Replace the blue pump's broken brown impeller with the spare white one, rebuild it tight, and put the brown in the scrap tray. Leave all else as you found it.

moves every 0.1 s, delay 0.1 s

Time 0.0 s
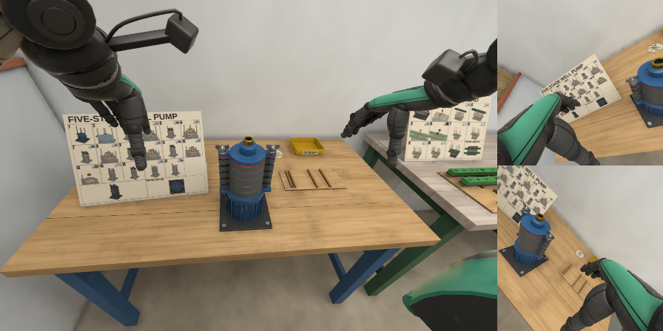C538 R564551338500600499463501593096t515488623i521606624m504606625r487607622l472604602e616505242 L453546323500600500538500407096t515512623i521394624m504394625r487393622l472396602e401544262 E478530

hold
R500497499 L500497499
R500490499e506501502 L500490499e502491498
R501481499e509496504 L501481499501500500500e504483496
R501474499501500500500e510490504 L501473499e506478495
R501472498e508487505 L501471498e508479497
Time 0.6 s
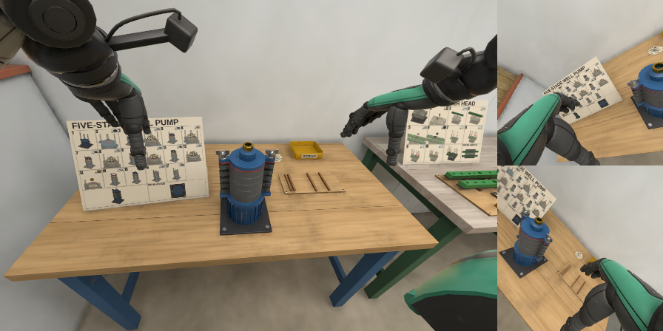C536 R563550340500600500462500593096t515488623i521606624m504606625r487607622l472604602e618510246 L452545325500600501538501407096t515512623i521394624m504394625r487393622l472396602e402545264 E478530

R500474499e506485505 L500474499e508481497
R499476501e505483504 L499477500e507482497
R499480501e504483504 L499480501e506482496
R499480501e504483504 L500480501e505482496
R500479500e504483503 L500479501e506482497
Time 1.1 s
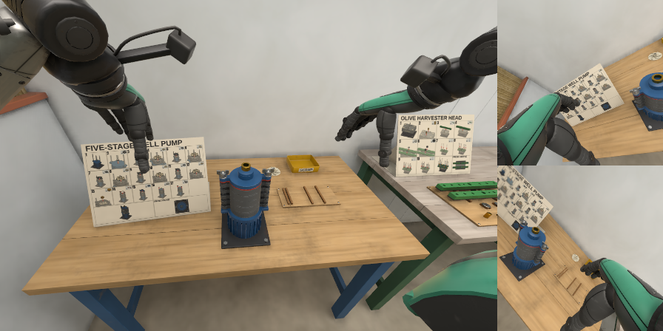C534 R561551344500600500462500593096t515488623i521606624m504606625r487607622l472604602e618515252 L450545329500600501538501407096t515512623i521394624m504394625r487393622l472396602e403549266 E478530

R500479500e503483504 L500480500e506483497
R500482501e503482503 L500483500e504484496
R499489501e502483502 L500489501499500500500e502487495
R499496501499500500500 L499496501
R500500500
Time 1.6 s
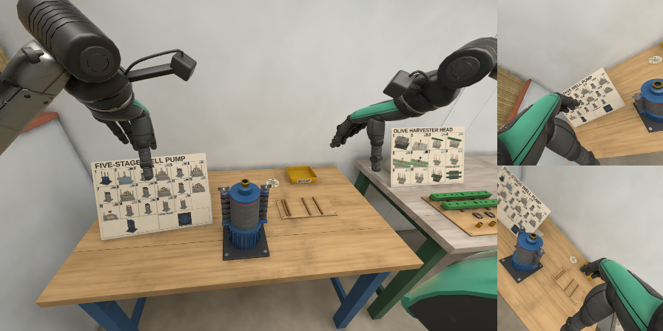C533 R560554348500600500462500593096t515488623i521606624m504606625r487607622l472604602e618518257 L448549333500600500538500408096t515512623i521394624m504394625r487393622l472396602e404552268 E478530

hold
hold
hold
B501499498
B506497491
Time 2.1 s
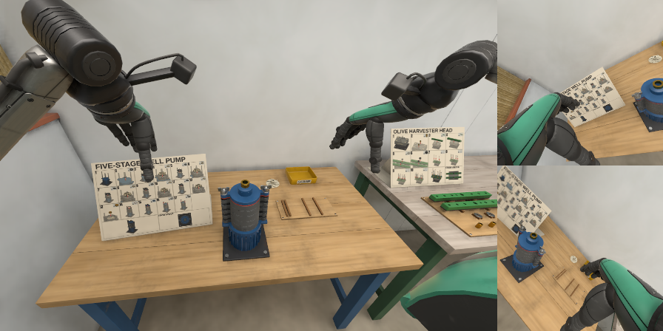C533 R560554348500600499462501593096t515488623i521606624m504606625r487607622l472604602e619517258 L448549333500600500538500408096t515512623i521394624m504394625r487393622l472396602e404551268 E478530

B515492479
B524486466
B531481455
B536478448
B538477444
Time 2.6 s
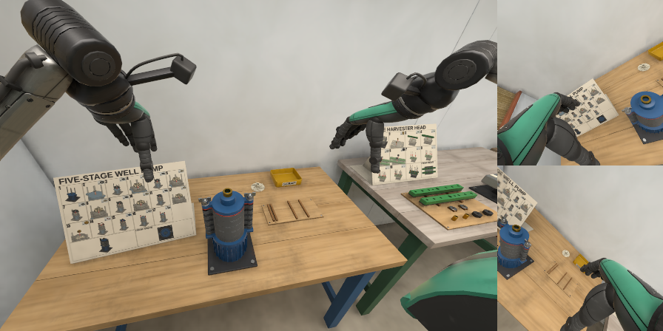C532 R560554348500600499462501593096t515488623i521606624m504606625r487607622l472604602e618517258 L448549333500600500538500408096t515512623i521394624m504394625r487393622l472396602e403551264 E478530

B536477445
B533480450
B527484460
B519489472
B510494486
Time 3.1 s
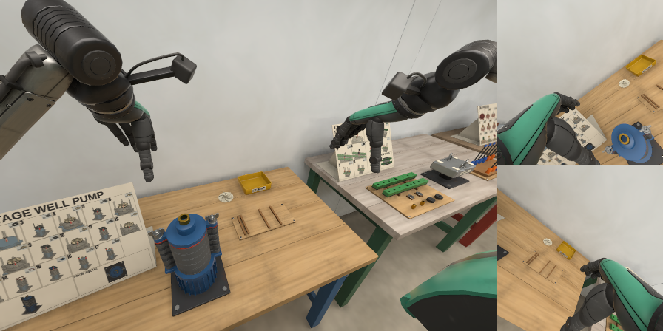C533 R560554348500600499462501593096t515488623i521606624m504606625r487607622l472604602e618517257 L448549333500600500538500408096t515512623i521394624m504394625r487393622l472396602e403551265 E478530

hold
hold
hold
hold
hold
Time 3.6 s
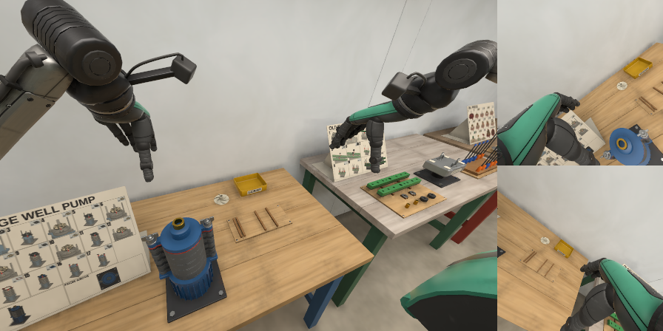C532 R560554348500600499462501593096t515488623i521606624m504606625r487607622l472604602e619517258 L448549333500600500538500408096t515512623i521394624m504394625r487393622l472396602e404551268 E478530

hold
hold
hold
E501501
E514512
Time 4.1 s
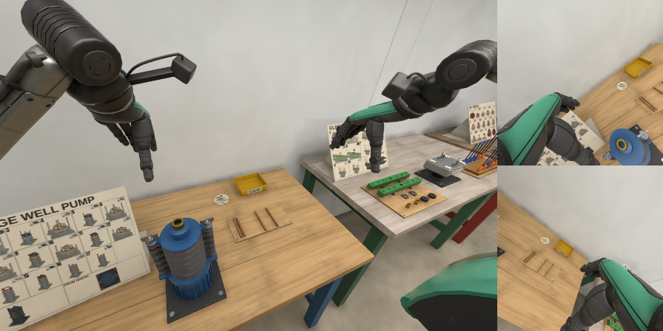C533 R560554348500600499462501593096t515488623i521606624m504606625r487607622l472604602e619517258 L448549333500600500538500408096t515512623i521394624m504394625r487393622l472396602e404551268 E478530

E540533
E568556
E583569
E575563
E550542
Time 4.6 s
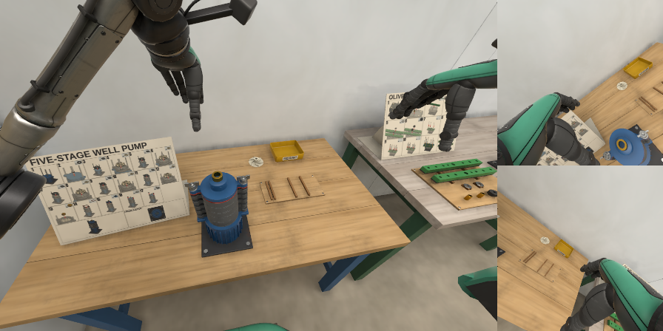C547 R592549327499600499491501600096t515488623i521606624m504606625r487607622l472604602e621512223 L481544345500600500509500400096t515512623i521394624m504394625r487393622l472396602e419546296 E495544

hold
hold
hold
hold
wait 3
R497501501500498499500
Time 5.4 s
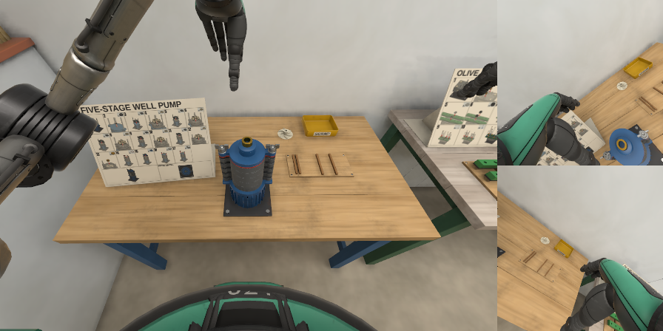C551 R600548319499600499500501600096t515488623i521606624m504606625r487607622l472604602e620511213 L491543347500600500500500400096t515512623i521394624m504394625r487393622l472396602e425545304 E500549

R491503504499495498500
R482505508498490498500
R475507512497485497500
R469509513497481496500
R465510513497479496500
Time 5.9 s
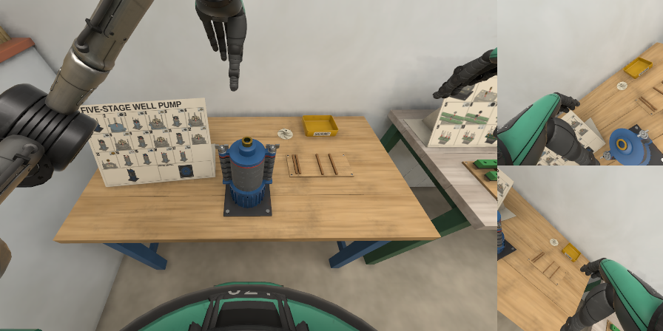C551 R590551323505600496480505598096t515488623i521606624m504606625r487607622l472604602e624516224 L491543347500600500500500400096t515512623i521394624m504394625r487393622l472396602e425545304 E500549

R462511512498478497500e508531541
R463511511499477499500e505535540
R465511509500478501500e501539537
R469509506501480502500e497543534 Le500501500
R475510504501482503500e494546529
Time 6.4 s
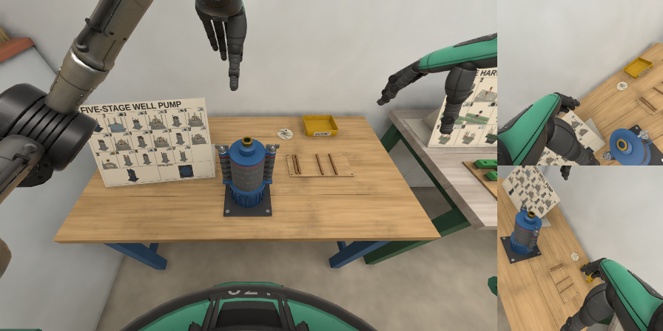C551 R574555328508600497448507585096t515488623i521606624m504606625r487607622l472604602e626530240 L491542347500600500500500400096t515512623i521394624m504394625r487393622l472396602e425545303 E500549

R481509502501486504500e491544522
R486509501501489504500e490541516
R491507500501491504500e490533512
R494506500500494503500e492525508
R497504500500497502500e494516505
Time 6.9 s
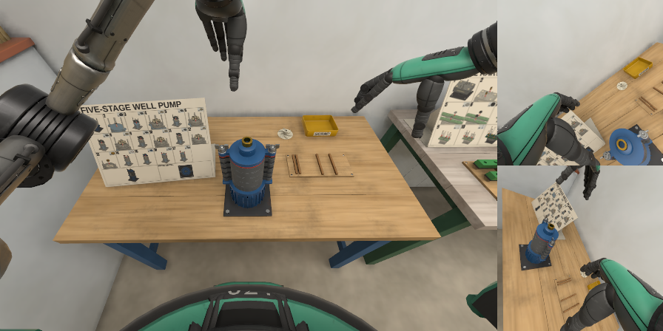C551 R566560329501600500430501572096t515488623i521606624m504606625r487607622l472604602e622551251 L491543347500600500500500400096t515512623i521394624m504394625r487393622l472396602e425545304 E500549

hold
hold
hold
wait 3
Ri501500500r500487501l500497502
Ri502500500m501500500r500460494l502476507
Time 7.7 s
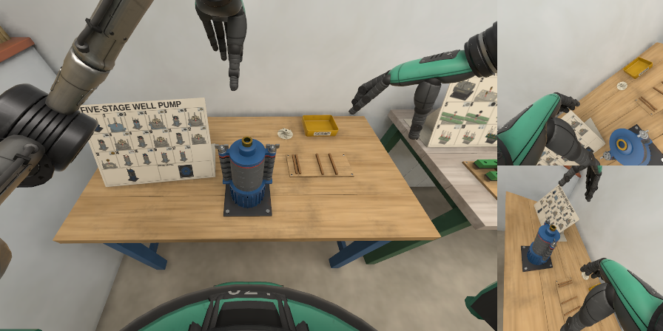C551 R565561329500600500429500571096t515488623i521606624m504606625r487606622l472604602e620555252 L491543347500600500500500400096t515512623i521394624m504394625r487393622l472396602e425545304 E500549

Ri502500500m502500500r502439468l506444494
Rm502500500r503449451l507439465
Rr502476453l504462454
Rr501496474l501491465
Rl500500488
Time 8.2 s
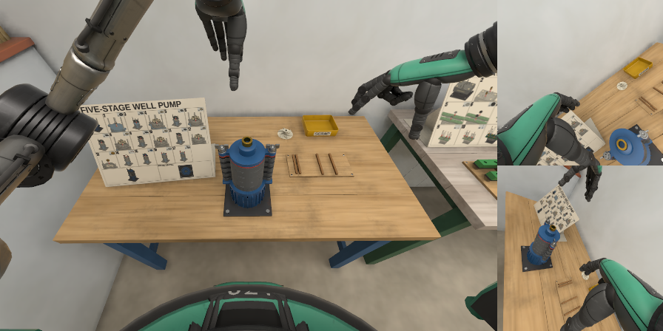C551 R565561329500600500429500571096t515488623i523606624m506606625r490540571l478537569e620555252 L491543347500600500500500400096t515512623i521394624m504394625r487393622l472396602e425545304 E500549

Rl500501496
Rl501500498
Li501500500r500513502l500503502
Rl501501499 Li502500500m501500500r500540494l502524507
Rl500501499 Li502500500m502500500r502561468l506556494
Lm502500500r503551450l507561465
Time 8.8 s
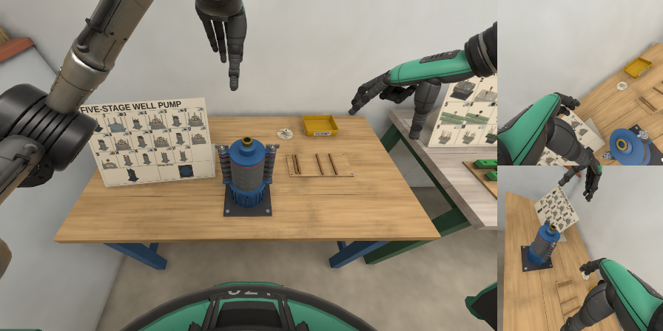C551 R565561329500600500429500571096t515488623i523606624m506606625r490540566l479539560e620555252 L491543347500600500500500400096t515512623i522395624m505394625r487422620l473411608e425545304 E500549

Lr502525457l504538454
Lr501505478l501509465
Ll500500488
Rt500501500i501497501m500499500 L500500500t500499500i501503501m500501500r500499494l501499495
R500504498t500506501i501490501m500493500 L498505499t500494501i501510501m500507500e493500498
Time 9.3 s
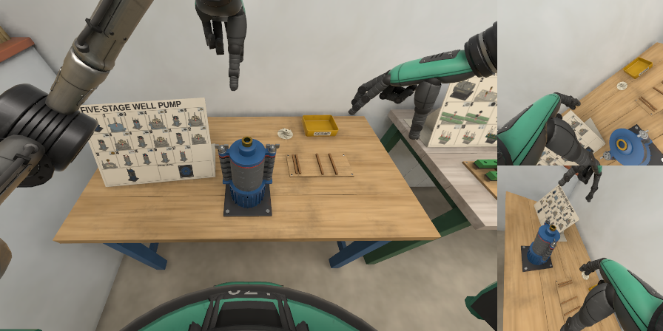C551 R565561329500600500429500571096t515488623i523605624m506606625r490540566l478539560e620555252 L491543347500600500500500400096t515512623i523395624m506394625r490461570l478462562e425545304 E500549

R500511496501499500500t500512501i500485501m500488500 L496513497500499500500t500489501i500515501m500512500e486500496
R500523494t500514501i500488500m500488500 L492526495500497500500t500485501i500512500m500512500e476499493
R499534494t500511501i500489500m500488500 L489538493500496500500t500487500i500511500m500512500e468498489
R499534495t500509500i500489500m500488500 L486547491500495500500t500488500i500511500m500512500e464497486
R499526498t500509500i500489500m500488500 L484551490499494500500t500487500i500511500m500512500e468504485
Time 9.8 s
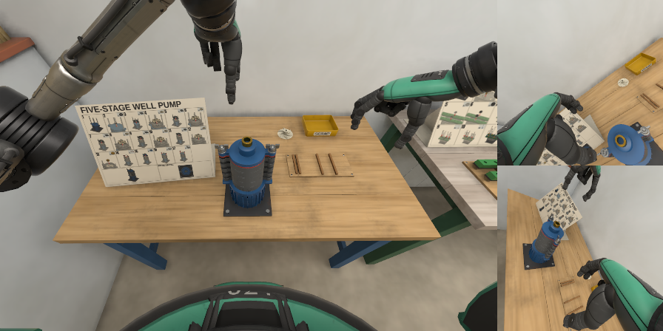C551 R565572327500600500429500570070t515503625i524587626m506590625r490540566l478539560e620560245 L487555346500600501505501400069t515495624i524413626m506410625r490460566l479461560e413545299 E500549

R500516499t500510500i500489500m500488500 L484553490499494500500t500487500i500511500m500512500e476514485
Rt500510500i500495500m500488500 L486550491499495499500t500489500i500505500m500512500
Rt500510500i500495500m500495500 L489539493500496500500t500498500i500505500m500505500
Rt500504500i500498500m500498500 L492528495500497500500t500498500i500503500m500504500
Rt501516497i499488498m500491498r500500498l500500499 L496514497
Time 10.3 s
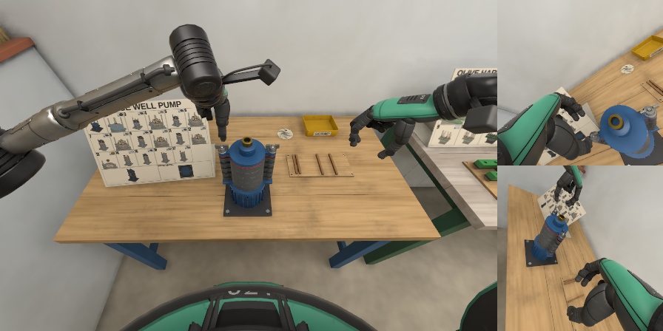C551 R565577326500600501429500570041t515518625i524574626m506574625r490540566l478539560e620562243 L481578341500600500514500401041t515481624i524426626m506426625r490460566l479461560e404552293 E500549

Rt500501500i500499500m500498500r500500499l501500500 L498506499t501481496i499509498m500510497r500500498l500499498
Rt499500500r500500501 Lt500498500i500501500m500501500r501500500l500499500
Rt499495501r500500501 Lr500500501
Lr500500501l500500501
Li500498500
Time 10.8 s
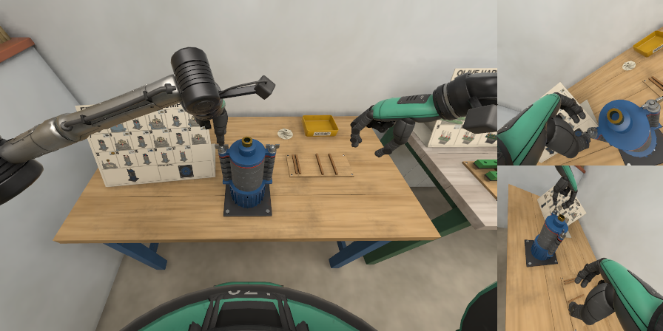C551 R565577326500600501429500570036t515521624i524572626m506572625r490540566l479539560e620562243 L480581341500600500514500401033t515477624i524429625m506429625r490460566l479460560e403553292 E500549

hold
L501499500
hold
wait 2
L500502499t500496500i500504500m500504500
L499506498i500502500m500502500
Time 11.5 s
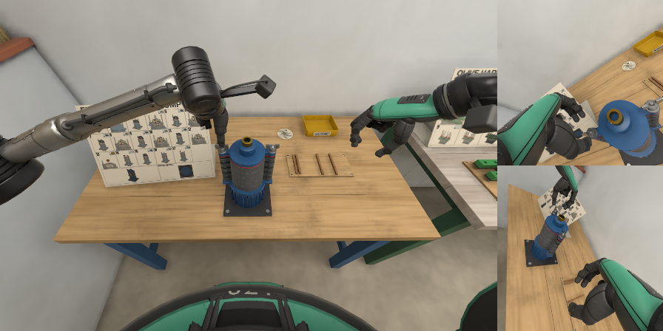C551 R565577326500600501429500570037t515521624i524572626m506573625r490540566l479539560e620562243 L480581341500600500514500401036t515479624i524428625m506428625r490460566l478461560e403553292 E500549

L499512497t501490498i500504499m500504499r500500498l501500498
L500516497500499500500t500498500i500501500m500501500r500500499l501500500
L500516498t500494499i500504500m500504499r500500499l500500499
L500513500t499503501i500500501m500500501r500500501l500500501
L500508500
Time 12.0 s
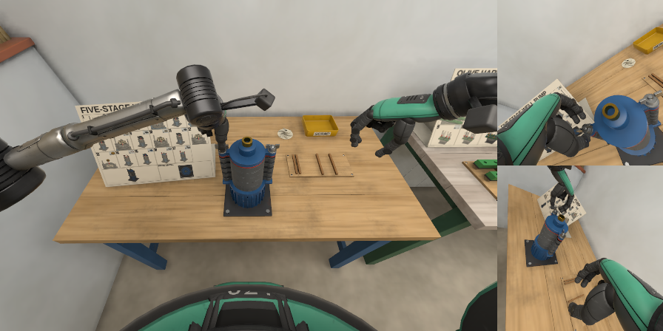C551 R565577326500600501429500570037t515521624i524572626m506573625r490540566l479539560e620562243 L480587340500600500515500401025t515472624i524432625m506432625r490460565l479461559e403555291 E500549

Li500499500
Lt500502500m500499500
Lt500497500i500504500m500504500
Lt500495500i500505500m500506500
Li500505500
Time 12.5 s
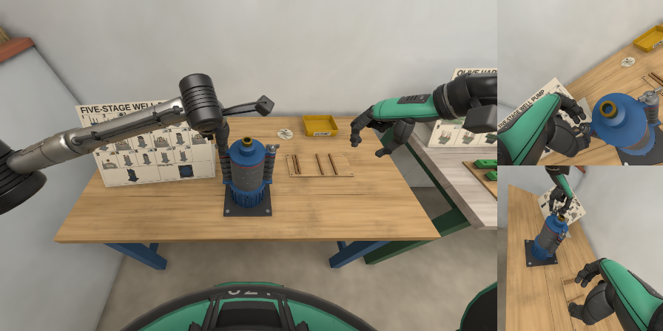C551 R565577326500600501429500570037t515521624i524572626m506573625r490540566l479539560e620562243 L480589340500600500515500401024t515473624i524434626m506434626r490460566l479461559e403556290 E500549

Lt500496500i500506500m500506500
Lt500496500i500505500m500506500
Lt500496500i500506500m500501499
Lt500496500i500506500
Lt500499500i500502500m500504499
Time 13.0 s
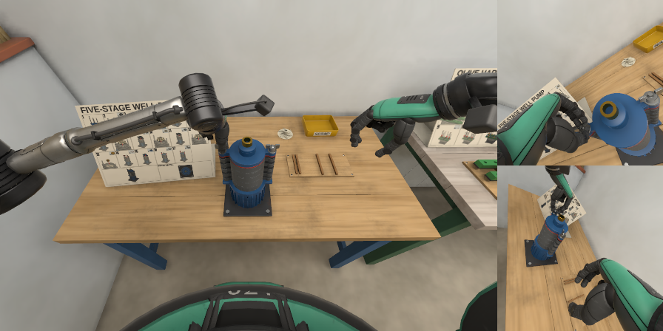C551 R565577326500600501429500570037t515521624i524572626m506573625r490540566l479539560e620562243 L480589340500600500515500401012t515467625i524441626m506439626r490460566l479461559e403556290 E500549

Lt501493498i499504498m500507498r500500499l500500499
Lt501488496i498506497m500510497r500500497l500500497
Lt501487495i498507497l501500497
Lt501486495m499509496r500500497
Lr500500497l501499498
Lt501485495i499508497m499510496l500500498
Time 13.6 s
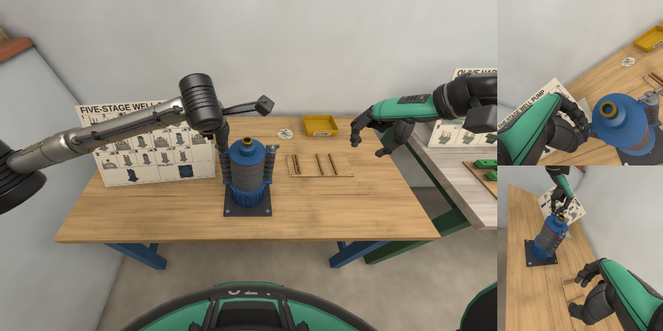C551 R565577326500600501429500570037t515521624i524572626m506573625r490540566l479539560e619562243 L480589340500600500515500401009t515465624i523442625m506440626r490460563l479460556e403556290 E500549

Lr500500497l500500498
L499499499500496500500r500500497l500500498
L499499500500475500500l500499498e520502512
L500500500500453500500e537493524
L501500500500446501500r500499498l500499498e538463531
L500500500499449501500e534438529
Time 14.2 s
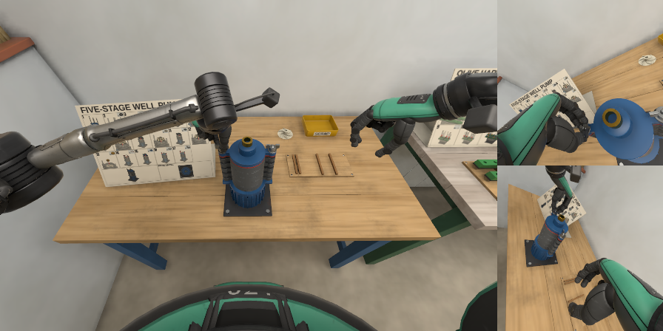C551 R565577326500600501429500570037t515521624i524572626m506573625r490540566l479539560e620562243 L480589340501600500545499411008t514465624i524443625m505441626r490460558l479459553e410556295 E500549

L498500500500458501500e528441520
L498499500500475501500t504485495m500511495r499499499l500499499
hold
hold
Lt503487496i498506498m500508497r500499500
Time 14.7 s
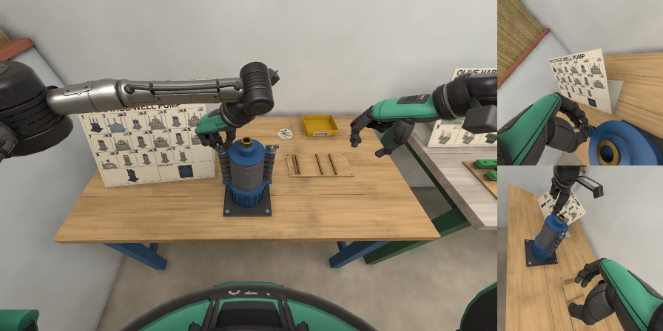C551 R565577326500600501429500570037t515521624i524572626m506573625r490540566l479539560e619562243 L480589340499600500587501451008t514465624i524443625m506441626r490459556l478458551e421536303 E500549

Lt501494498i499502499m500503499
Lt499500500i500499500m500499500r500501500
Lt500501500i500499500m500499500r500501500
Lt500501500i500498500m500498500
Lt500502500i500498500m500497500
Lt500504500i500495500m500495500r500500501l500500501
